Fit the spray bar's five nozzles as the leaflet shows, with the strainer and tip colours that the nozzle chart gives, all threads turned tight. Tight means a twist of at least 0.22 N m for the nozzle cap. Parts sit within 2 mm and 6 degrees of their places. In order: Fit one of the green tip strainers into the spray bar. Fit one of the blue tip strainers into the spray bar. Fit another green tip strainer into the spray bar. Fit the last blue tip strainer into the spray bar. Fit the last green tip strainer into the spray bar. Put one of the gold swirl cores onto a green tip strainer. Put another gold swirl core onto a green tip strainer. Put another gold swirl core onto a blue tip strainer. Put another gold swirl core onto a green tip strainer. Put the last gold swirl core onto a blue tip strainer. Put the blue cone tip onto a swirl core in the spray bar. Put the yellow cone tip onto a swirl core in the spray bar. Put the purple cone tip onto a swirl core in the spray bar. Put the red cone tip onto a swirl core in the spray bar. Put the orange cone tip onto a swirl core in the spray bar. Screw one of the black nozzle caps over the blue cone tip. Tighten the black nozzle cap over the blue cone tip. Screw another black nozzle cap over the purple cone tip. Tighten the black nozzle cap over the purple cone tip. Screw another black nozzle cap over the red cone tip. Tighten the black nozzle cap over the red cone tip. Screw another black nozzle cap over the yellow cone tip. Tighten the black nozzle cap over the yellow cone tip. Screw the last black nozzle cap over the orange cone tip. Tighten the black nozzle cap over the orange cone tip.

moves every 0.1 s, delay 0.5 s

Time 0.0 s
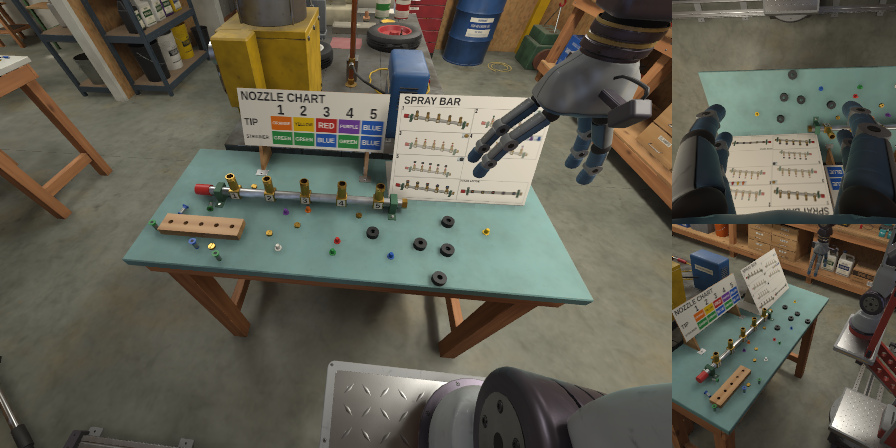C551 R574564329500600500400500509126t518426647i518574647m482574647r482426647e550467244 E506551

hold
B500501504
B500504513
B500509527
B500513542
B501517555
B501520565
B502523572
B504525578
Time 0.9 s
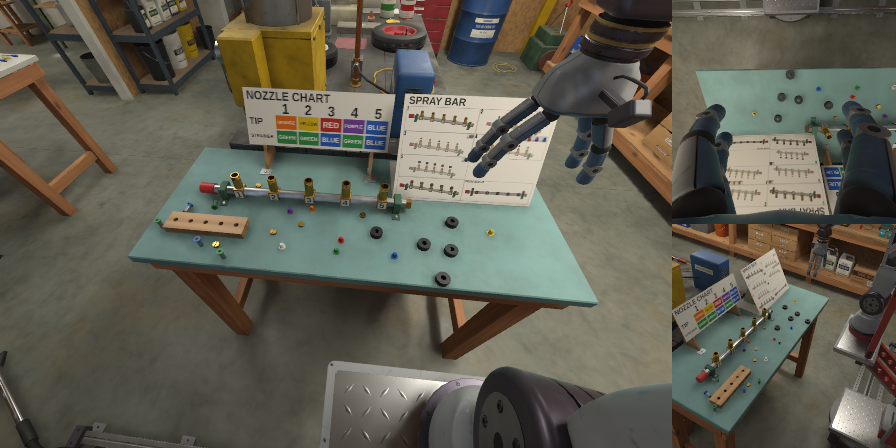C551 R571561331500600500400500507126t518426647i518574647m482574647r482426647e548464246 E506551

B506526581
B507526581
B508524579
B508521573
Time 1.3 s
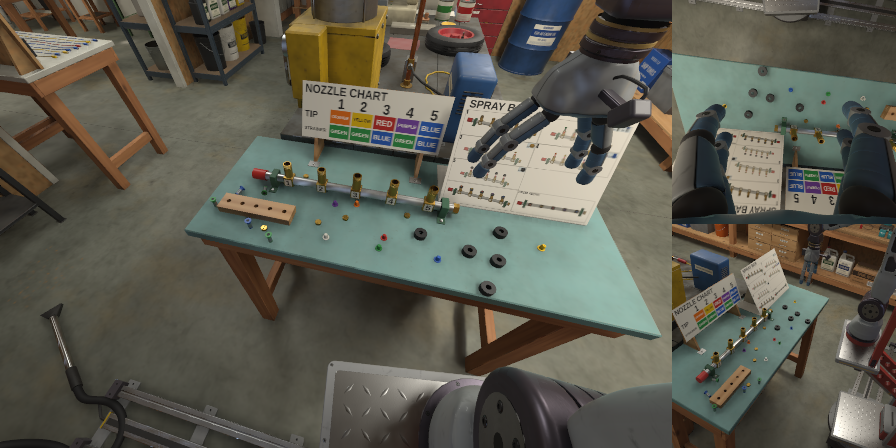C551 R562565334501600500400501504126t518426647i518574647m482574647r482426647e542467248 E506551

B508519565
B508515555
B507512543
B505508530
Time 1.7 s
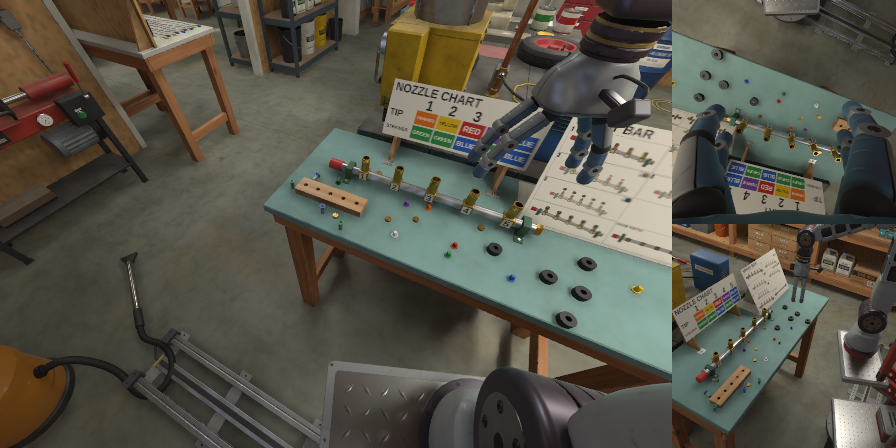C551 R565562333501600500400501503126t518426647i518574647m482574647r482426647e545465247 E506551

B503504515
hold
hold
hold
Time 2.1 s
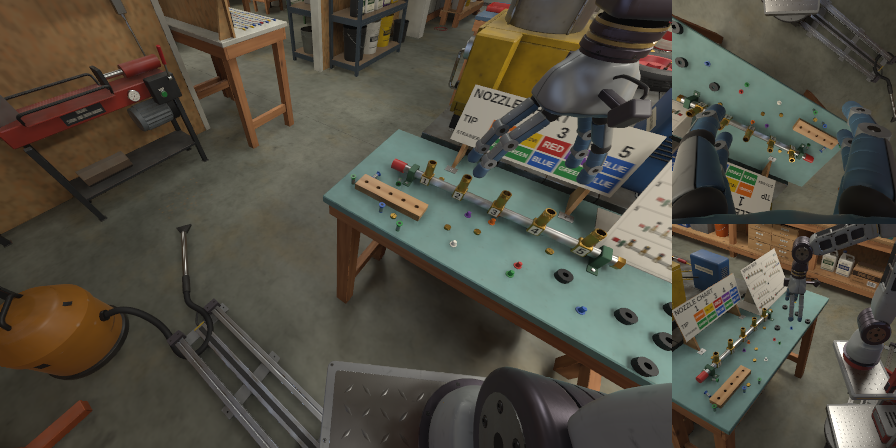C551 R570564329501600500400501507126t518426647i518574647m482574647r482426647e548467243 E506551

hold
hold
E489495
E464484
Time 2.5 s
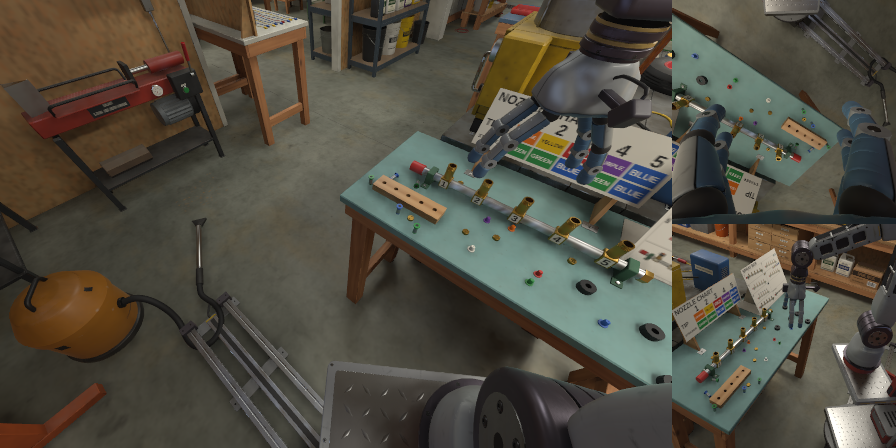C552 R577563331501600500400501509126t518426647i518574647m482574647r482426647e552465246 E506551

E429468
E395452
E370441
E360436
E366439
E388449
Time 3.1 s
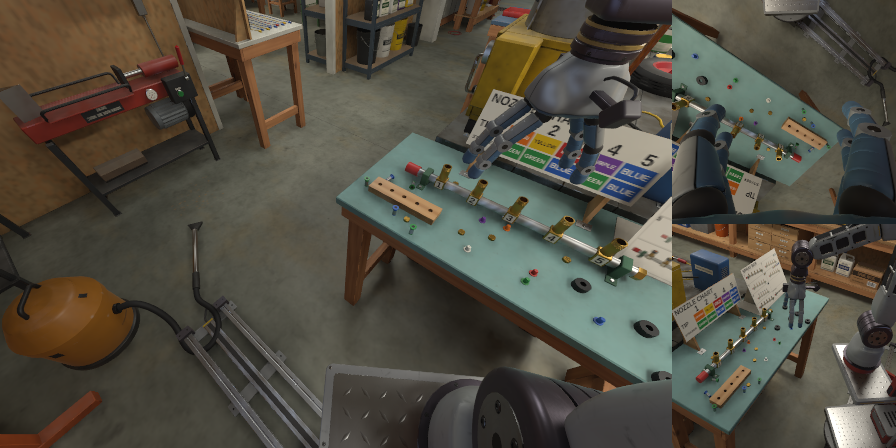C551 R575563332500600500400500508126t518426647i518574647m482574647r482426647e552465247 E502550

E422465
hold
hold
hold
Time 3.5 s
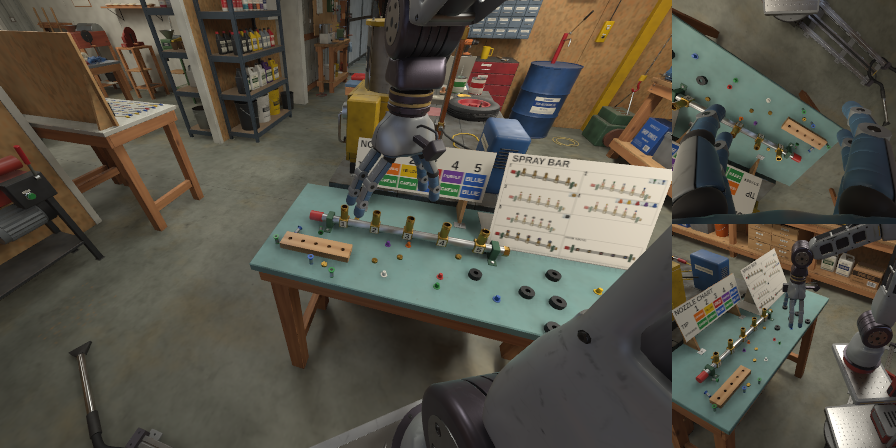C540 R525567350500600500406500467126t518426647i518574647m482574647r482426647e538470262 E473536

hold
hold
hold
hold
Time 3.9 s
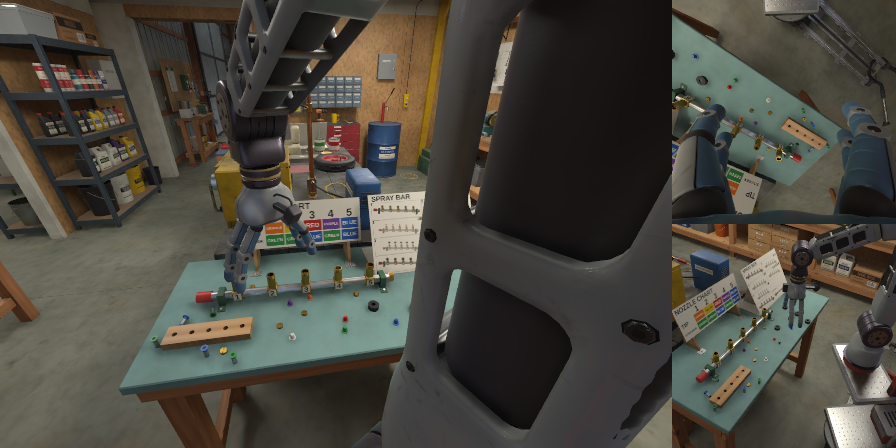C529 R470570348500600501429500430126t518426647i518574647m482574647r482426647e519472274 E454528

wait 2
Re501504498
hold
R500499500e502509496
Re502510495
Re502513495
Re501513496
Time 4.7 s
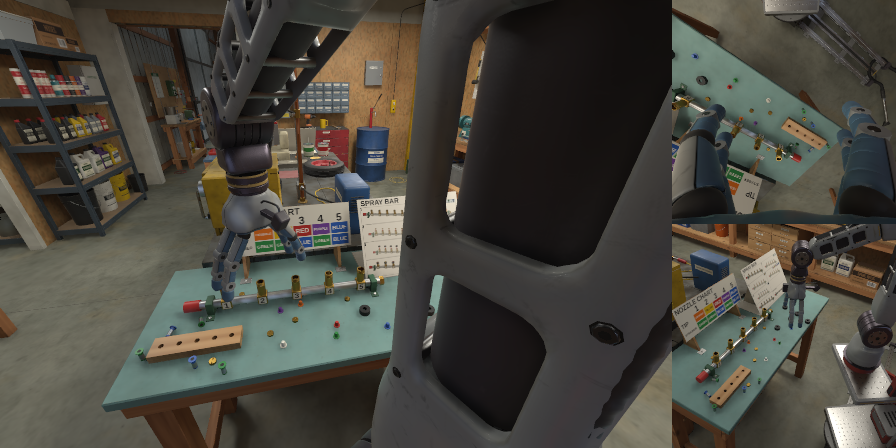C528 R465571348500600501432500427126t518426647i518574647m482574647r482426647e517474276 E453527

Re502515495
Re501517495
Re501518495
Re501519495
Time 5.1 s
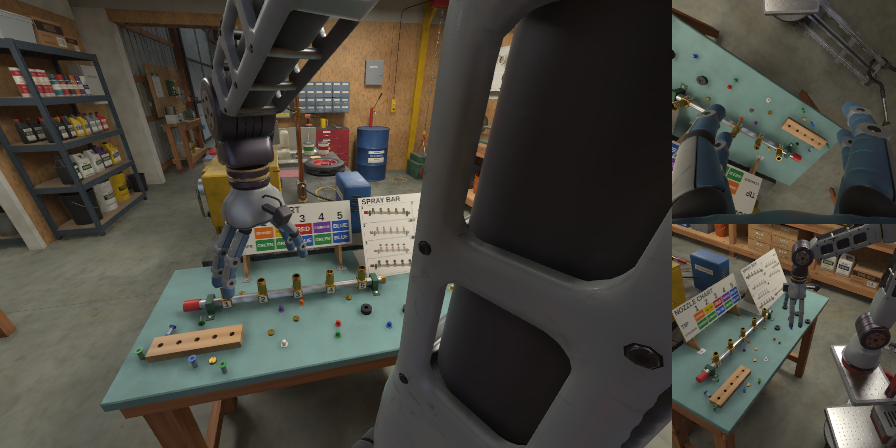C528 R466568345500600501432500427126t518426647i518574647m482574647r482426647e519475272 E453528

Re501521495
Re501523495
Re500524496
Re500524496
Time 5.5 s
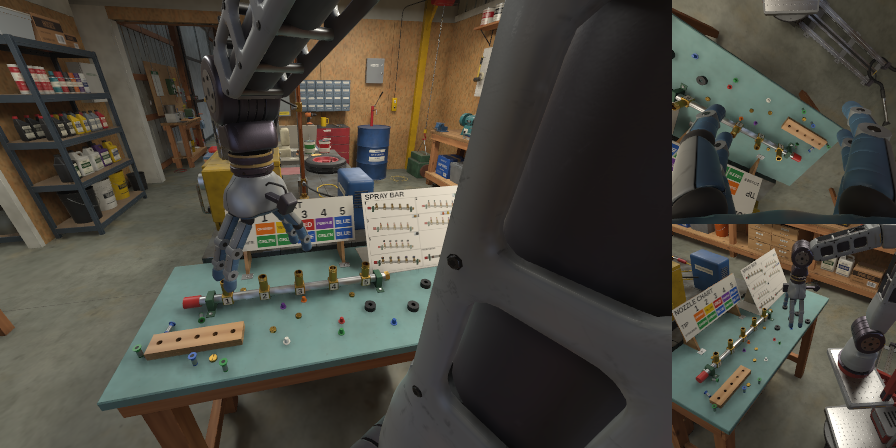C528 R470568340500600501432500426126t518426647i518574647m482574647r482426647e524480265 E453527

Re499524497
Re499524498
R500500500e499524498
Re498524499
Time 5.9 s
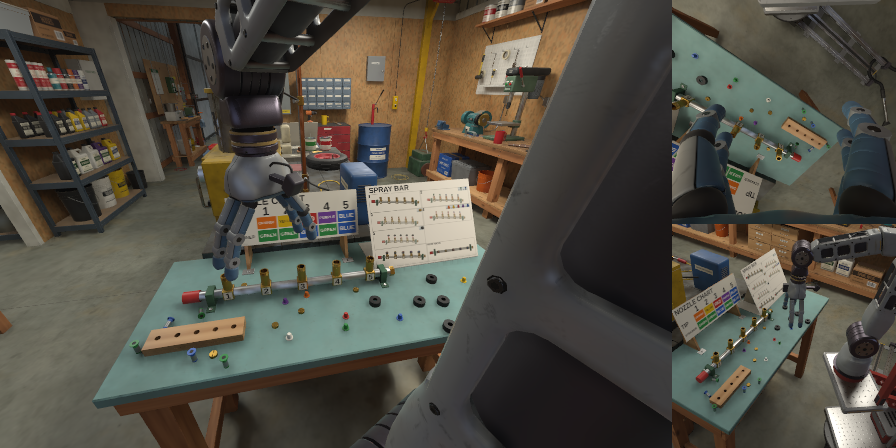C528 R473556340500600501432500427126t518426647i518574647m482574647r482426647e528479263 E453527

Re498524499
Re498524500
Re498523500
R499500501e497522501
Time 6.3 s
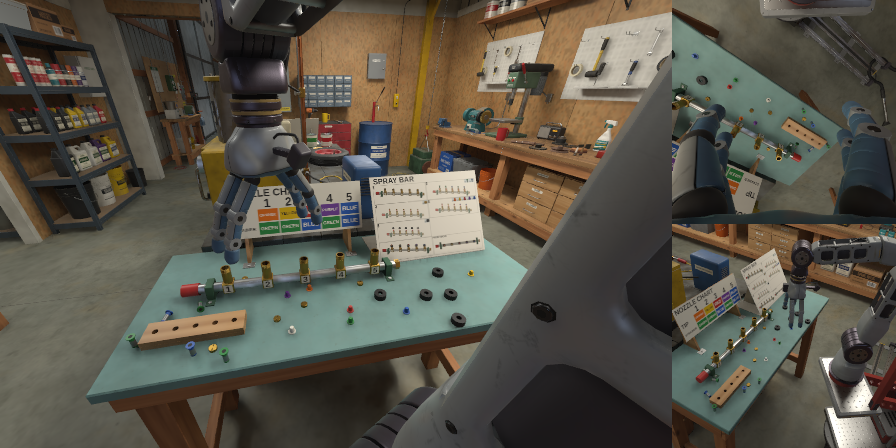C528 R476548336500600501433500426126t518426647i518574647m482574647r482426647e531480259 E453527

Re497522502
Re497523502
Re497523502
Re497523502
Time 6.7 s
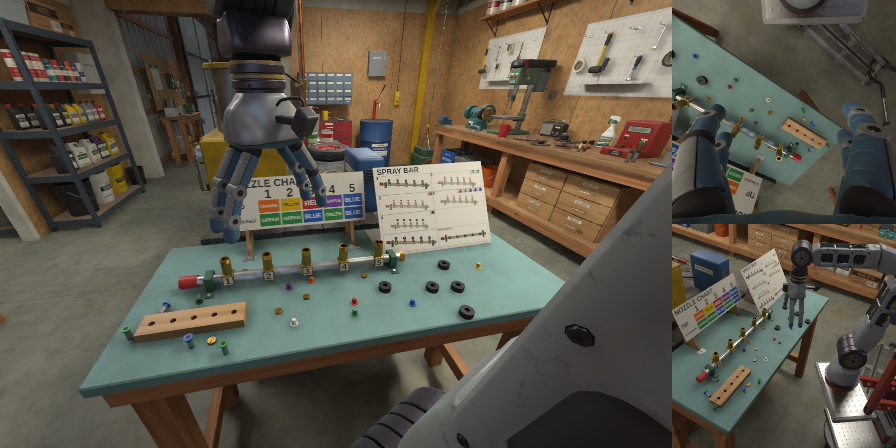C528 R479535331500600501432500427126t518426647i518574647m482574647r482426647e532477252 E453527

Re497522503
R500501500e497522503
Re496522504
Re496522505
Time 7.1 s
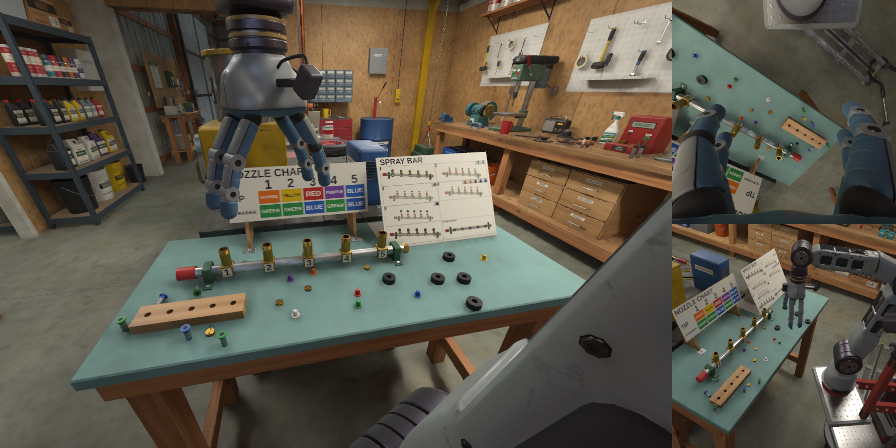C528 R482529332500600501432500426126t518426647i518574647m482574647r482426647e535480254 E453527

Re496520505
Re497517504
Re497514504
Re497512504
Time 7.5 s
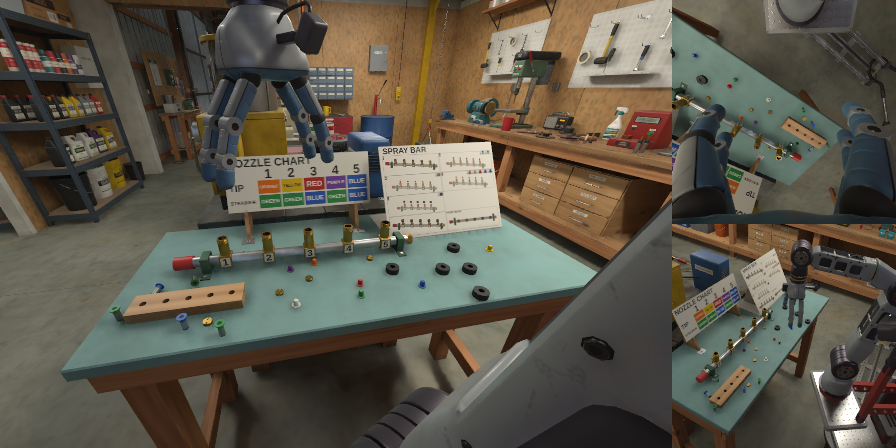C527 R476519336500600501432501427126t518426647i518574647m482574647r482426647e527479258 E453527

Re498511503
R500501500e498509503
Re499507502
hold
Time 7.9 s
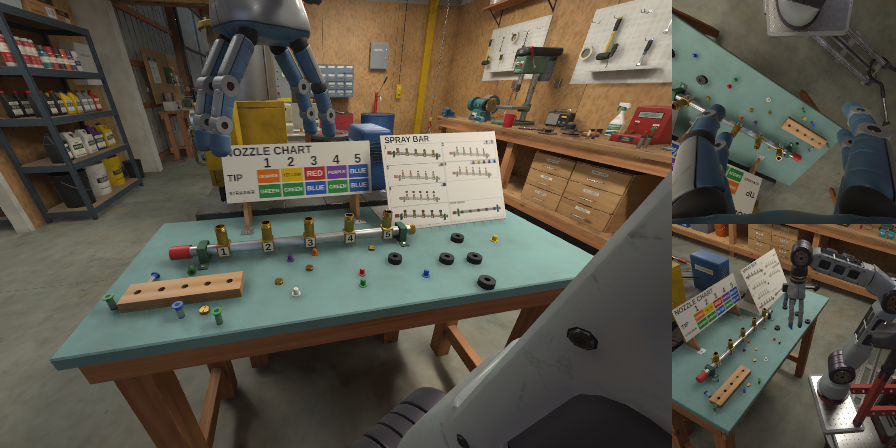C528 R484509327500600501432501426126t518426647i518574647m482574647r482426647e534476252 E453528

hold
Re499503501
hold
hold
